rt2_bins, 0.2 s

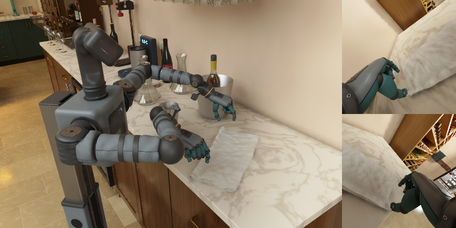R 372 86 83, 20 -1 -98, 95 -24 20, 36, tips 15 12 124, 15 81 126, 6 44 74, -10 40 66, -21 39 59. L 455 420 83, 21 8 -97, -96 21 -19, 36, tips 15 -12 124, 15 -82 125, 7 -43 74, -10 -40 66, -22 -39 59. Camera 510 -784 716, -23 86 -45, 97 23 -6

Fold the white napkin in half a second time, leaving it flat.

0 129 130 128 126 127 135 159 128 128 128 128 128 128 128 128 128 128 128 128 128 128 128 129 125 128 129 129 123 160 128 128 128 128 128 128 128 128 128 128 128 128 128 128 128
